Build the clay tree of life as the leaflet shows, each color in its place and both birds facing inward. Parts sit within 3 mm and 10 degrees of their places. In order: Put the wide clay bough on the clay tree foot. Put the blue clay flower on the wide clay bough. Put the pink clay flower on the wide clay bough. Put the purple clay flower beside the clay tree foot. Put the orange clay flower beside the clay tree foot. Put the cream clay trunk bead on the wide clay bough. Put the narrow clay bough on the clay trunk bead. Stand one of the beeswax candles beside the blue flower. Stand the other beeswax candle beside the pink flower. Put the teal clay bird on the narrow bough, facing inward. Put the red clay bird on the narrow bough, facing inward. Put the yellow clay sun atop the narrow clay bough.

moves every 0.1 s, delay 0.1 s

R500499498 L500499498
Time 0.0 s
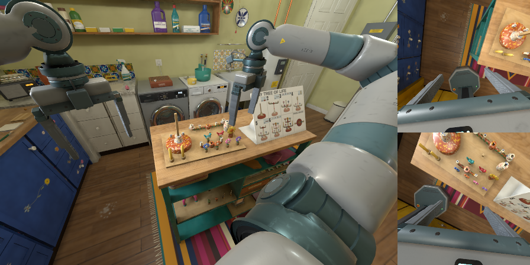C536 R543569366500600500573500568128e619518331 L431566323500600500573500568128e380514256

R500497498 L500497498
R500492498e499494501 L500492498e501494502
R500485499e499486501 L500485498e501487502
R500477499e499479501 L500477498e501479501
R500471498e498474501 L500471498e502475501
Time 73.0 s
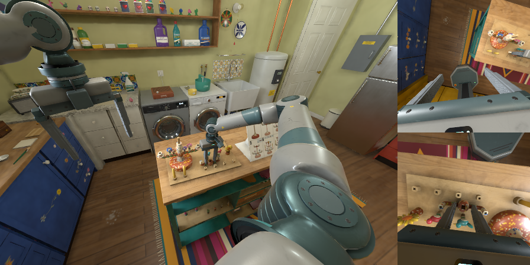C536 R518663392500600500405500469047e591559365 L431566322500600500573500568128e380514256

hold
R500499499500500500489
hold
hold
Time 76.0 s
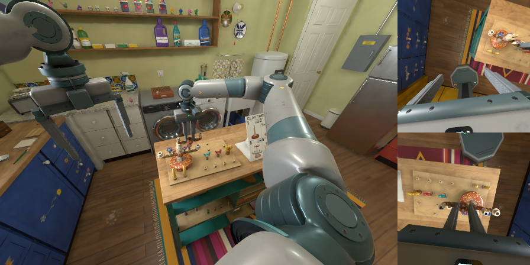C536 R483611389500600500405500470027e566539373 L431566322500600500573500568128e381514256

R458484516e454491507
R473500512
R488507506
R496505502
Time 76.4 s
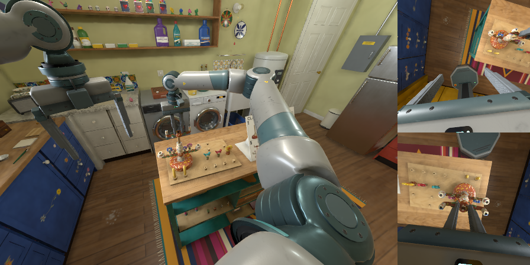C536 R472608394501600500405501470027e555537374 L432565322500600500573500568128e381514256

hold
hold
hold
hold
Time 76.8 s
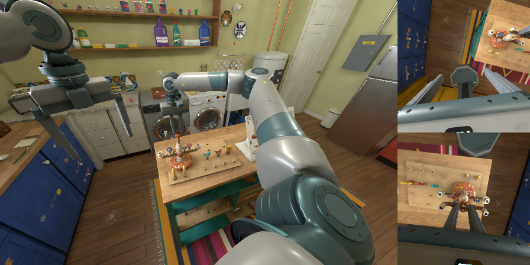C536 R471608395500600501405500470027e554537374 L432565322500600500573500568128e381514256

hold
hold
hold
R501501498
R501504499500501500500
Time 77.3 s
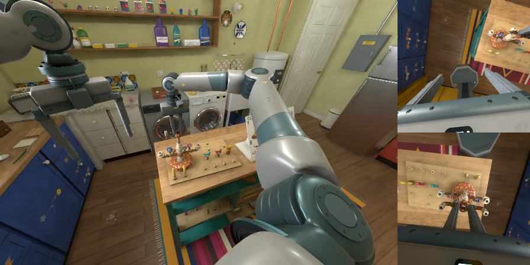C536 R471609395500600501405500470027e555537374 L432565322500600500573500568128e381514256

R500507499
R500508499
R500510498
R500513498
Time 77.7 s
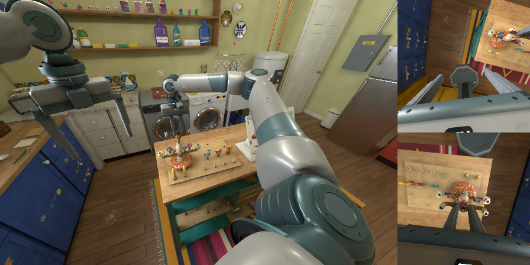C536 R472611395500600501404500470027e554539375 L432565322500600500573500568128e381514256

R500520498
R500525498
R500522498
R500514499
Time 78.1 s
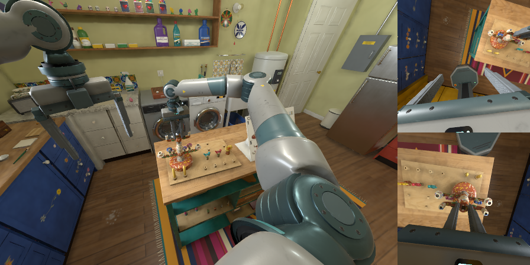C536 R472619395500600500404500470027e554542375 L432565322500600500573500568128e381514256

hold
hold
hold
hold
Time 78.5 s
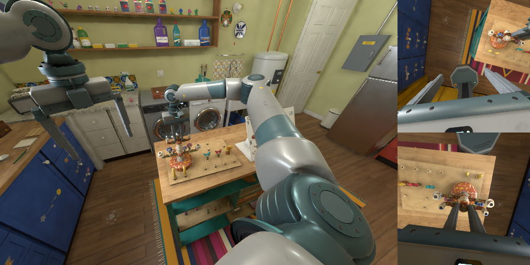C536 R472621395500600501404500470027e554543376 L432565322500600500573500568128e381514256

R500500498500500500517
hold
hold
hold
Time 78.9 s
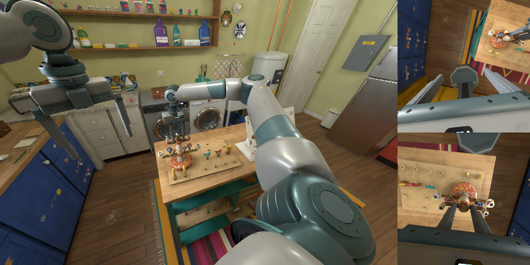C536 R472621395500600501404500470044e554543375 L432565322500600500573500568128e381514256

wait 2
R500496499
R500491499
R500483499
R501479495
R505484483497500499500e501493499
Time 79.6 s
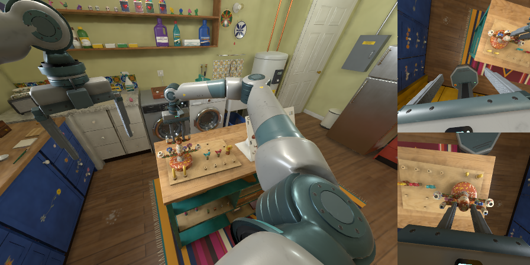C536 R472618395500600501404500470044e555541375 L432565322500600500573500568128e381514256

R510496468495500498496e505497499
R515517454491500497500e507506500
R518536445489499496494
R518550445487500496500
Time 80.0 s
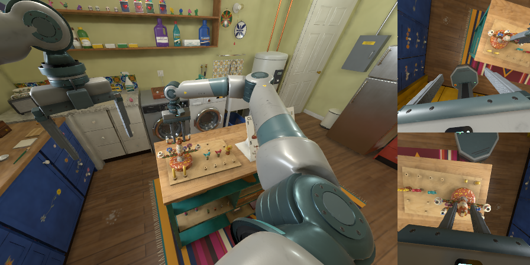C536 R475619385502600494405500470034e558542375 L432566322500600500573500568128e381514256

R516554450488500496500
R511548465491500498500
R506537479495500499500
R503522490
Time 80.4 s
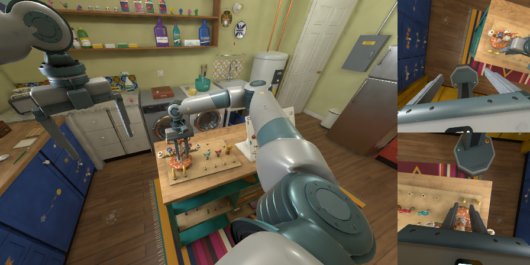C536 R480637370506598482405500470034e558551376 L431566322500600500573500568128e381514256

R501510495499500500500
hold
hold
hold
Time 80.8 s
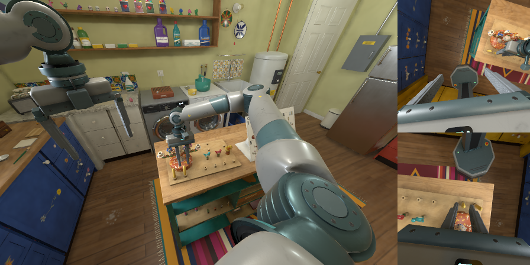C536 R480641368506598480405500470034e558552376 L431566322500600500573500568128e381514256

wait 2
R500511499
R500524499e491510502
R500530498e490512502 Le500502501
R500528498
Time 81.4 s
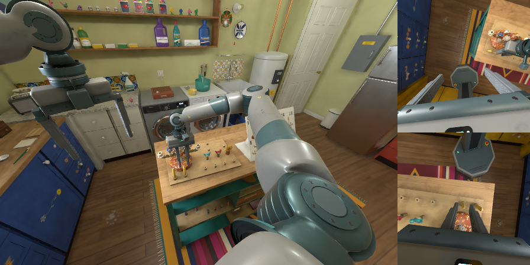C536 R480647368506598480405500470034e557555376 L432566322500600500573500568128e381514256

R500519499
R500509499
hold
R500500498
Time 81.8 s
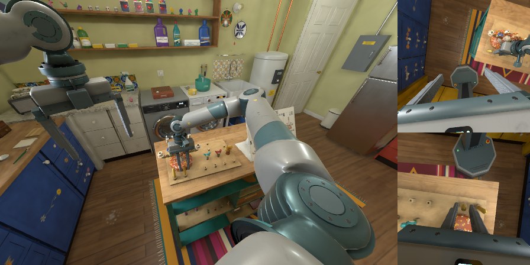C536 R480652368506598480405500470034e556557376 L432566322500600500573500568128e381514256

hold
R500499499500500500489
R500499499
hold
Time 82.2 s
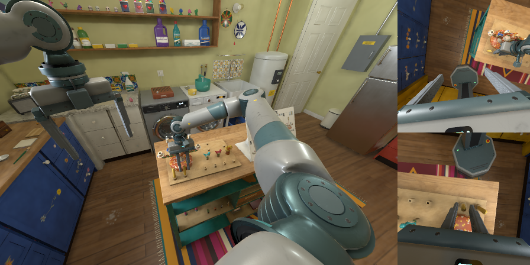C536 R480652368506598480405500470023e556557376 L432566322500600500573500568128e381514256

hold
R500499498500500500486
hold
hold
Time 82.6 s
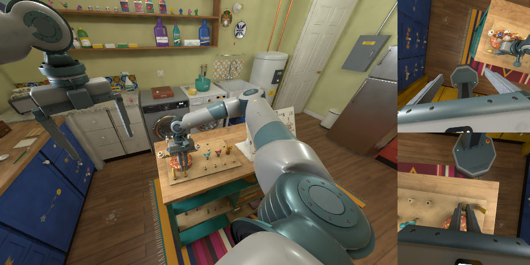C536 R480652368506598480405500470013e556557376 L432566322500600500573500568128e381514256

hold
R500499499501500500495
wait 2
R500499499500500500500
hold
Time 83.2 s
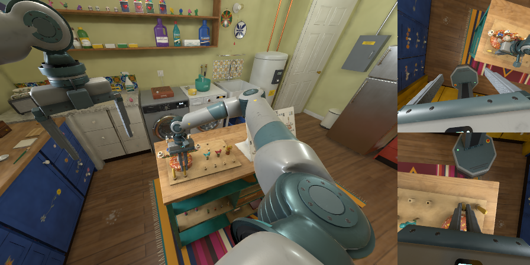C536 R480652368506598480405500470013e556557376 L432566322500600500573500568128e381514256

hold
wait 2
R500496498
R500492498
R500486498
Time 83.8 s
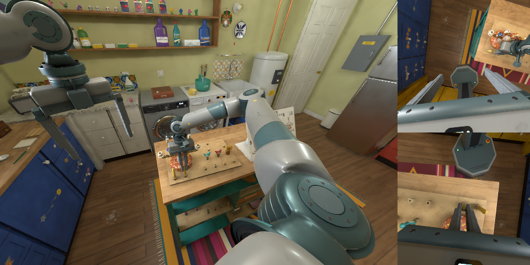C536 R480652368506598480405500470013e556556376 L432566322500600500573500568128e381514256

R500481499
R497473500500504500500
R493465501500509500500
R483455506500517500500
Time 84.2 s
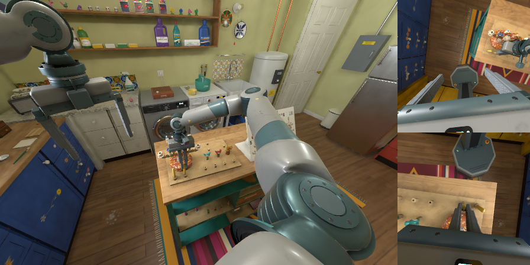C536 R480645369506598480404500472013e557553376 L432566322500600500573500568128e381514256

R473449510500523499500e485478501
R462448516500526499500e476475501
R454451519500527500500
R449459523500525500500
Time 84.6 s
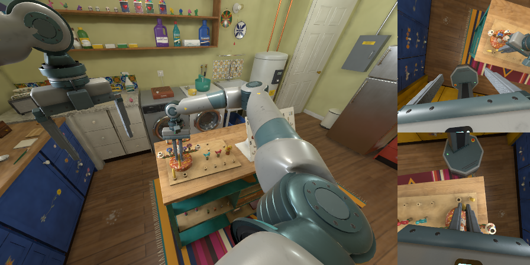C536 R470629373501598479400500498013e551546376 L431566322500600500573500568128e381514256

R445465525500521500500
R445476525501513500500
R449486523
R462499516
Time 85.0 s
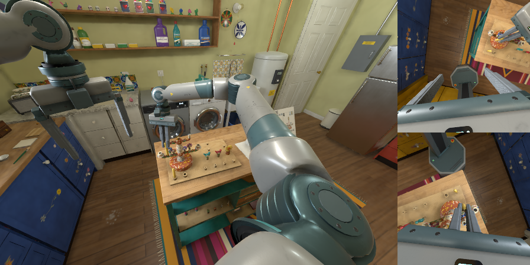C536 R452618382497598479402501520013e535542376 L432565322500600500573500568128e381514256

R477508509
R490510504501500501500
hold
hold
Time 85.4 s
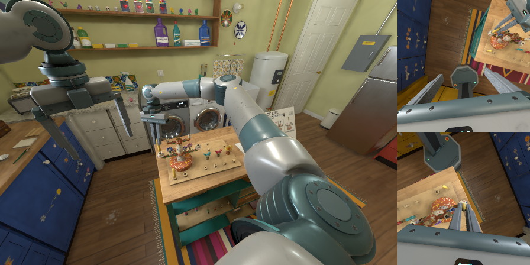C536 R444620386496598480402500521013e529544376 L432566322500600500573500568128e382514256

R500500498
hold
hold
hold
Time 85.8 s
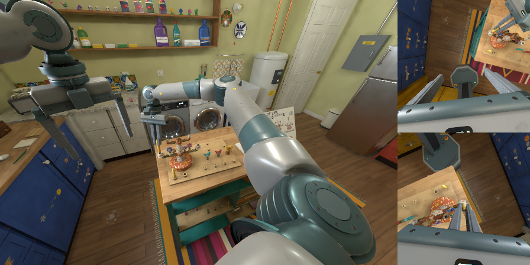C536 R444621386496598480402500521013e529544376 L432565322500600500573500568128e381514256

hold
hold
R501501499
R501504499
R500506499
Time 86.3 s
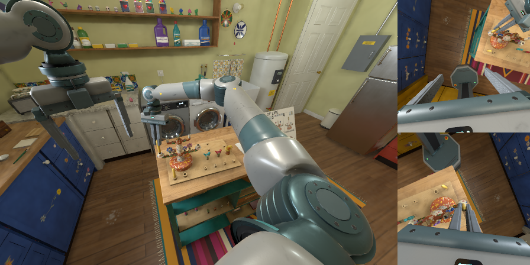C536 R444621386496598480402500521013e529544376 L432565322500600500573500568128e381514256

R500507499
R500510499
R500513498
R500512498
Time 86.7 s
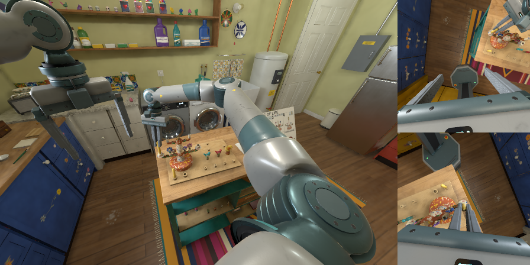C536 R444625386496598480402500521013e528546376 L432566322500600500573500568128e381514256

R500509498
hold
hold
hold
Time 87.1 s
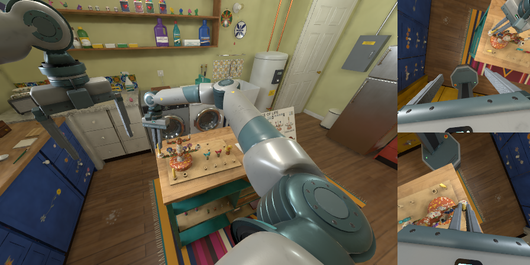C536 R444627386496598480402500521013e528547376 L432566322500600500573500568128e381514256

R500499499500500501514
hold
hold
R500499498
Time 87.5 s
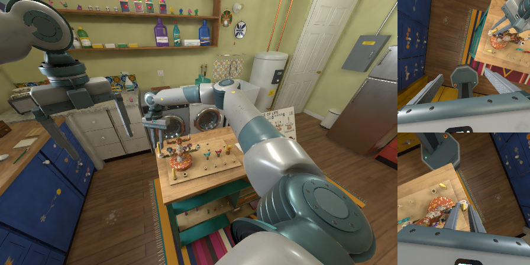C536 R444628386495598480402499521027e529547376 L432566322500600500573500568128e381514256

hold
hold
R501493498
R501486498
R500476498e497486498
